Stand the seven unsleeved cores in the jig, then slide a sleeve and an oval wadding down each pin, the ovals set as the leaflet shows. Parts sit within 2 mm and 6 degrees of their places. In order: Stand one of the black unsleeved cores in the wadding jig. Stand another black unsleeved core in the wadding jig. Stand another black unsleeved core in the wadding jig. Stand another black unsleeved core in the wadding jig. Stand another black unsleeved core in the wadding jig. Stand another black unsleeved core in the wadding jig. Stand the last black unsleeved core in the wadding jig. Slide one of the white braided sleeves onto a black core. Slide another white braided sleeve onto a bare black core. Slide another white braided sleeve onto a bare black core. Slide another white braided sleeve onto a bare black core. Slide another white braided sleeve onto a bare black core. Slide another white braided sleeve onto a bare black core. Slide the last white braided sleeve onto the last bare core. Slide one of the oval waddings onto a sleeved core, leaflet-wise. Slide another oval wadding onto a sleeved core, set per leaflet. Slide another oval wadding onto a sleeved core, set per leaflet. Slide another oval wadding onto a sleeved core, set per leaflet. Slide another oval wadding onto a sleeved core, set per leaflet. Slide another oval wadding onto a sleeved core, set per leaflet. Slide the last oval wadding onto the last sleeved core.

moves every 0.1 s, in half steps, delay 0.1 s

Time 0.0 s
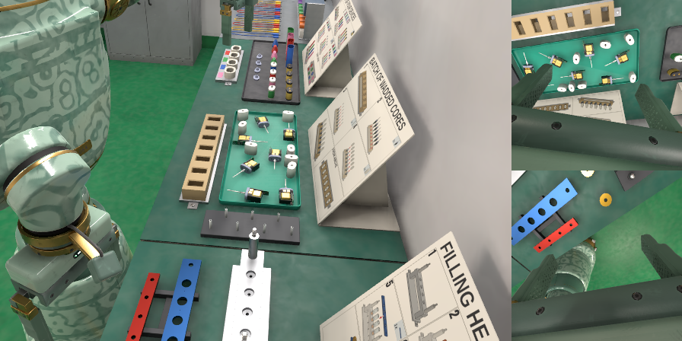C538 R454624327501600500459501409110e382584323 L495599512499600500541500591110e458559572

hold
B500500505
B499499518
B497498534
R499498503 B496497548
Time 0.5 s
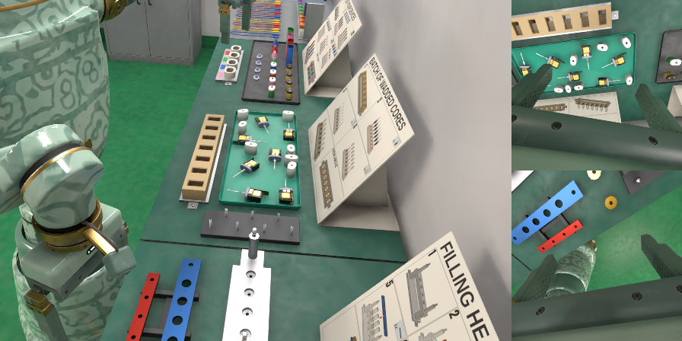C538 R458624330501600500462501407110e385584324 L493599516499600500537500593110e455559573

B496496559
L498498501 B496495566
B496495566
B496496562
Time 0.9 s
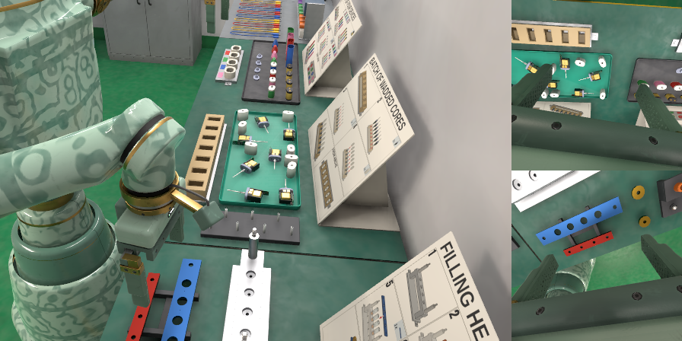C538 R478624347500600500480501402110e406584327 L479599536499600500520500598110e433559585

B497497553
B497498540
B498499524
hold
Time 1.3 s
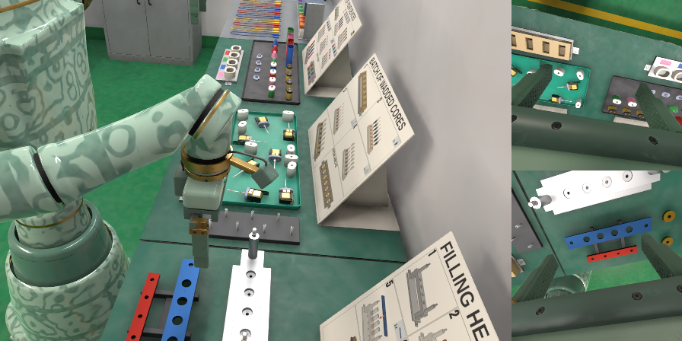C538 R492624362500600500494500400110e425583333 L465599550499600499505501600110e410559592

hold
hold
hold
hold
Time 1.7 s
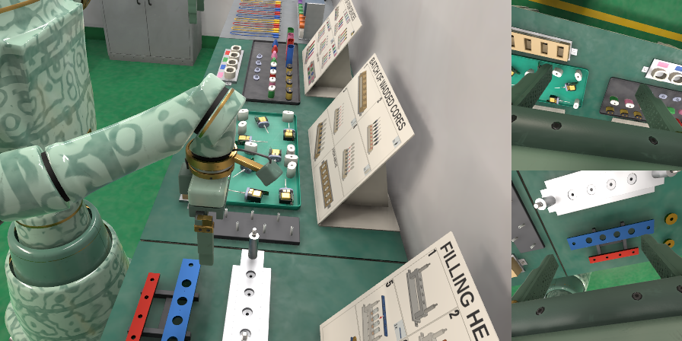C538 R492624363500600501495501400110e427583334 L464599550499600500505500600110e408559592

R500502500 L500502500
R500514500e501504497 L500512500e505522502
R500528500e502512495 L502528499e511548503
R500542500e502522492 L502542499e511558503
R500548500501500502500e502532492 L502548499e511560503
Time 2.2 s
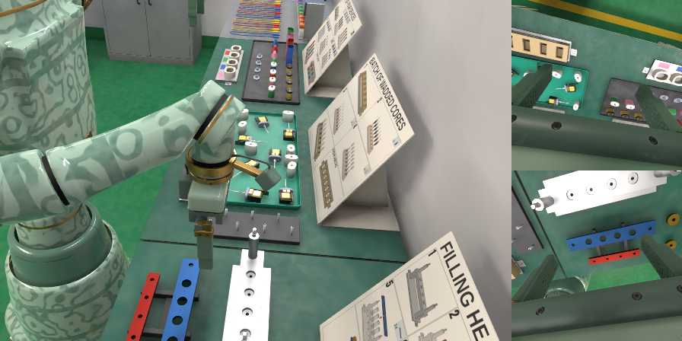C538 R492628363500600500495500400110e427585333 L464602550499600500505500600110e409564593

R499544498e505534493 L500544500e508558502
R500540500e505536493 L498542501e508556502
R500542500e502538492 L498542501e510558501
R500540500e502536492 L500540500499500503500e510554501
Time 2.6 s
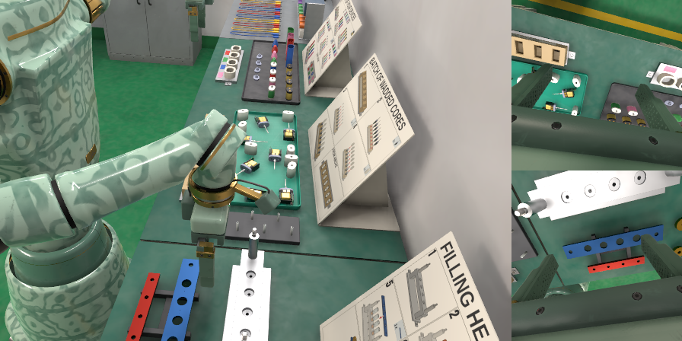C538 R492638363500600501495501400110e428592331 L465612550499600500505500600110e411577593

R498538501e502536492 L500538500e510550501
R497538499e502536492 L497538499500500500500e508552502
R498534501e502534492 L497536499e505550502
R498532501e504534491 L498534501e505550502
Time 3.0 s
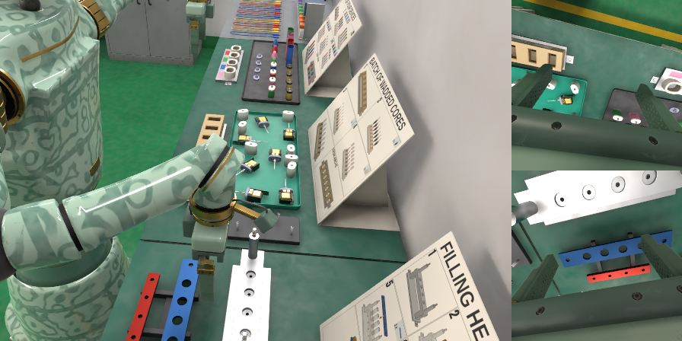C538 R492647363500600501495501400110e428600329 L465621550499600500505500600110e413589594

R497524499e504532491 L498526501e507548501
R499510498499500498500 L497512499500500500500
R498498501 L497500499
hold
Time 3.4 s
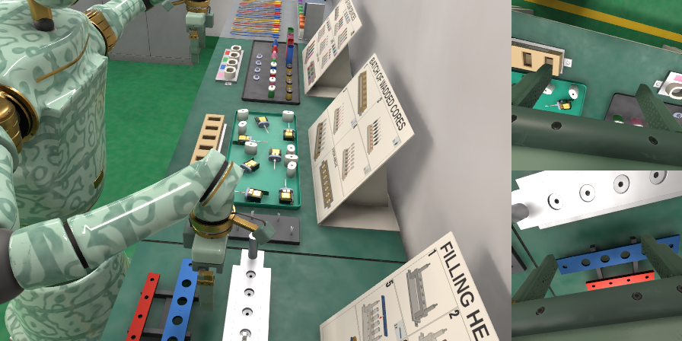C538 R492652363500600500495500400110e429607328 L465627550499600500505500600110e414598594

L498502501500500500500
L500502500
hold
L500498500
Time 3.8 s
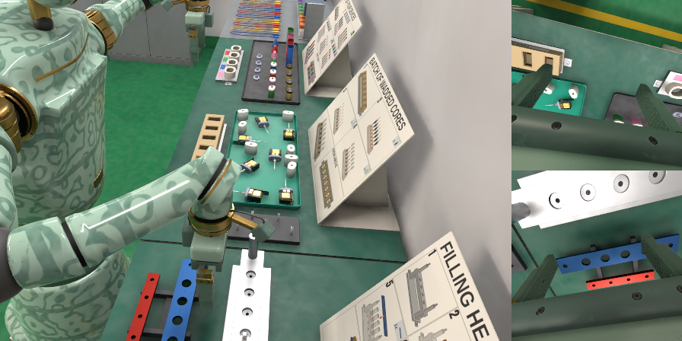C538 R492652363501600500495500400110e429606328 L464626550499600500505500600110e414598594

L503500498
L509502495501502497500
L515502494502502495500
L520502491501504493500
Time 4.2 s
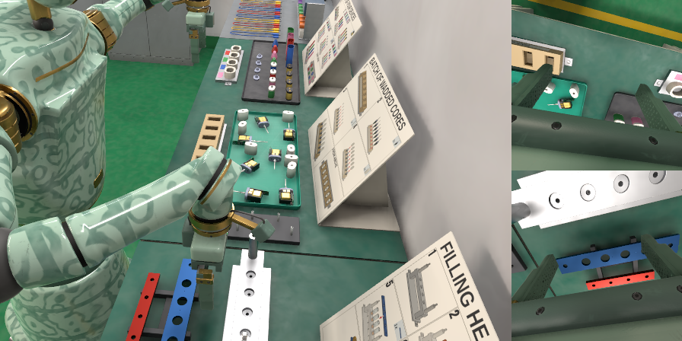C538 R492652363501600500495500400110e429606328 L465627549500600500505500600110e415597594

L525504488502504492500
L532506484503506489500
L539506480502508487500
L546506477503510485500
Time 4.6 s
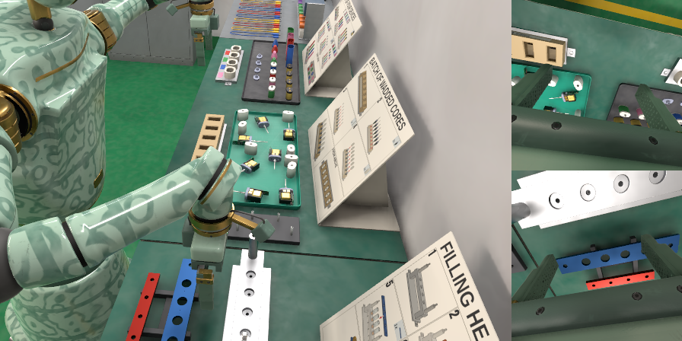C538 R492652363501600500495500400110e429606328 L471628547506600502508498600110e418596593

L553506473504512482500
L559506467502514478500
L566504461503518476500e533492489
L573502458502522471500e536490482
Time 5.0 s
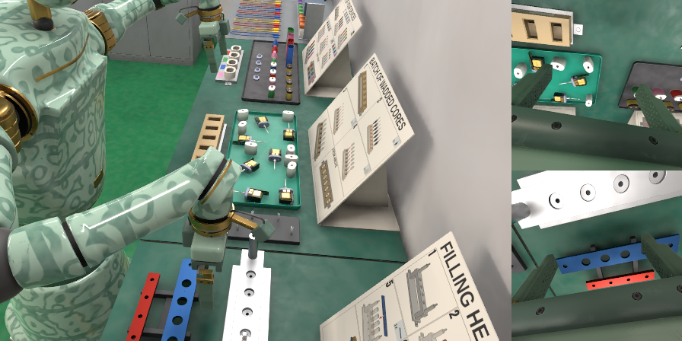C538 R492652363501600500495500400110e429606328 L483629541518598503517494598110e426595590

L579500449505526468500e541494479
L582500438506532465500e545498478
L584494428506536460500e544498476
L583488420506540458500e546502472
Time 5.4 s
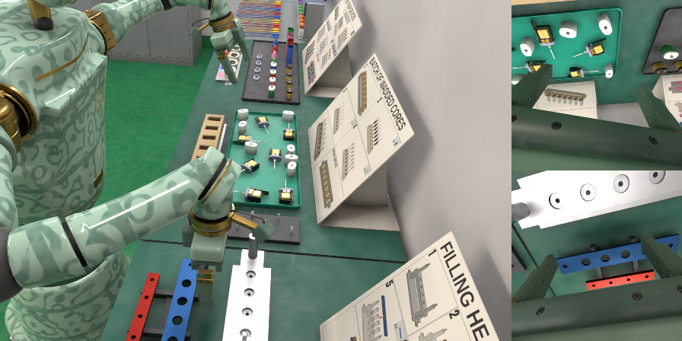C538 R492652363501600500495500400110e429606328 L500630530540592501533484593110e435593586

L582482409507546455500e547504469
L577476396508552452500e546504468
L569466384511556446500e548506462
L557456375514560442500e545506461
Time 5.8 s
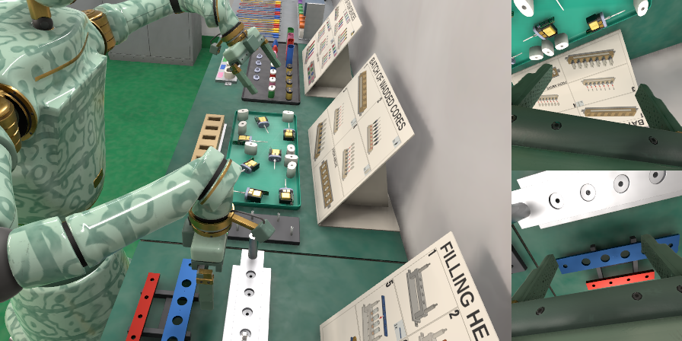C538 R492652363501600500495500400110e429606328 L518627511565575489554465577110e446594579

L542446369516564438500e542508461
L525436363520566432500e539504460
L508426361525568425500e538500456
L488418363529568420500e532496462
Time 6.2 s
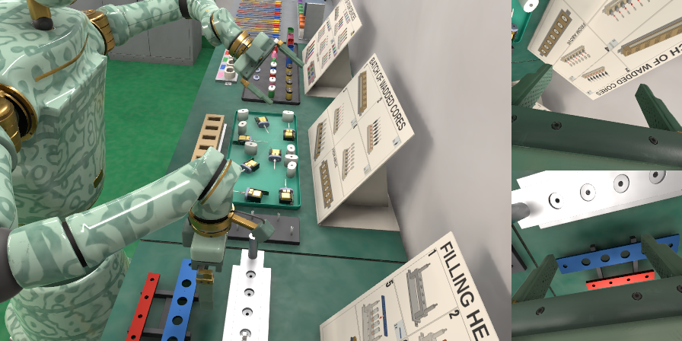C538 R492652363501600500495500400110e429606328 L529616483581545462558430542110e456594570

L465418366533570415500e529494461
L443424372536568409500e525490463
L425438377540566403500
L408454387543566401500
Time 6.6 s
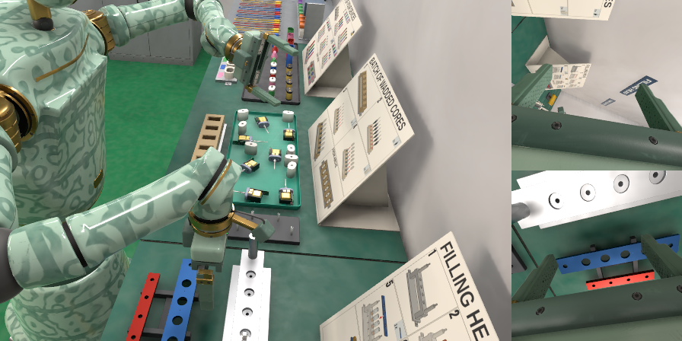C538 R492652363501600500495500400110e429606328 L524599454570511429513401498110e463592561

L396476400545564400500
L390502412544562398500
L390526426546562397500
L397548443547562399500
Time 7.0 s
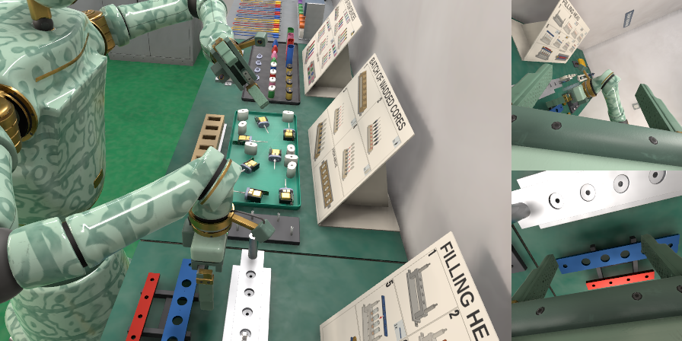C538 R492652363501600500495500400110e429606328 L503594430532502405437426477110e467588552

L409568459546560401500
L424582478547560403500e511482457
L443590493547558408500e510486460
L464594506546556410500e507484464
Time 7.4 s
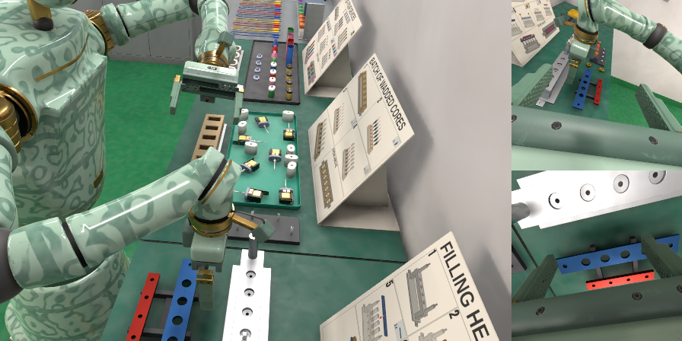C538 R492652363501600500495500400110e429606328 L483607420497527404400496502110e470584543

L482592517547554415500e506480460
L500586525548550421500e504480461
L516578532546548426500e502480462
L529566536546546431500e501482465
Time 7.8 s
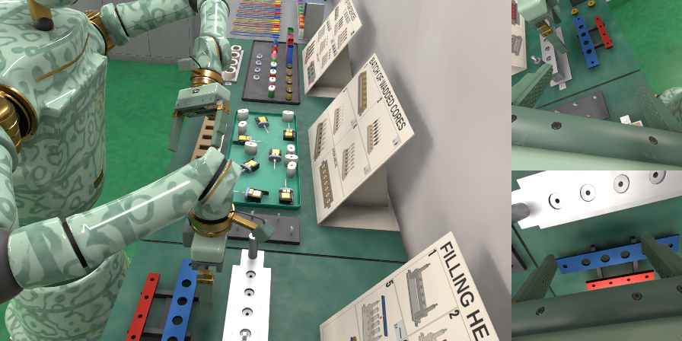C538 R492652363501600500495500400110e429606328 L479628423491564424425546548110e471580535

L539554538545540436500e500484463
L548542537543536442500e499482464
Re500498500 L550526536542532445500e499484469
L551516534541528450500e501486470
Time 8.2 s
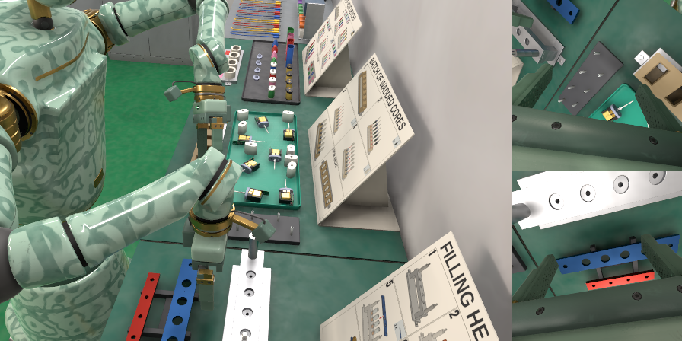C538 R492652363501600500495500400110e429606328 L487640431508587451471549582110e471577528

L551508531538526456500e499486473
L547500527533522461500e497488479
L540494523531518465500e499492478
L537492521526514469500e498492483
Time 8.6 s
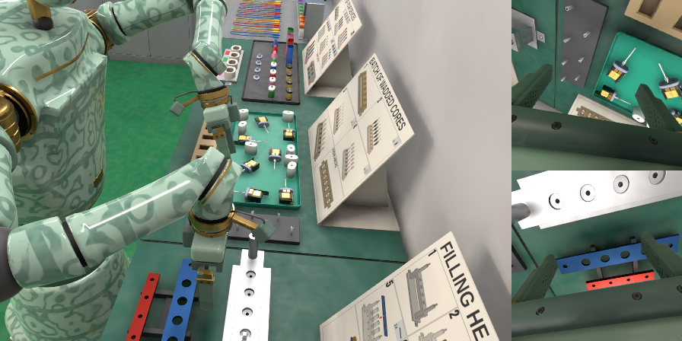C538 R492652363501600500495500400110e429606328 L498642438531591473503528596110e471575522

L532490517522512474500e497490486
L527490512520508478500e498492483
L522488511515506482500e498494488
L514492508512504489500e499496489
